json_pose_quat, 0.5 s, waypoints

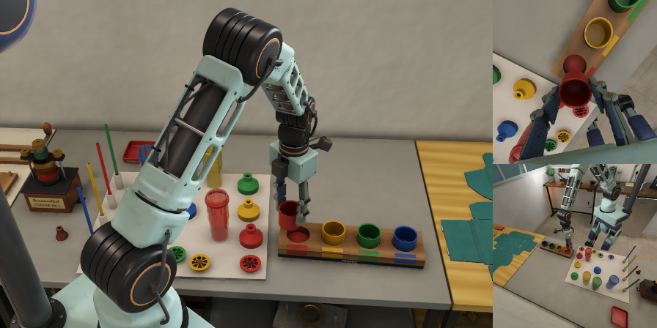R 513 59 130, -1 0 -100, -15 -99 0, 54. Base. Camera -258 -501 1058, 57 52 -64, 65 -76 -3
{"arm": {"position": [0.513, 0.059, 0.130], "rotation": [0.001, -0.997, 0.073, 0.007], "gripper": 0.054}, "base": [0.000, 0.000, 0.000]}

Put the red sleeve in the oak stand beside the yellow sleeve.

{"arm": {"position": [0.535, 0.049, 0.096], "rotation": [-0.001, -0.997, 0.075, 0.001], "gripper": 0.051}}
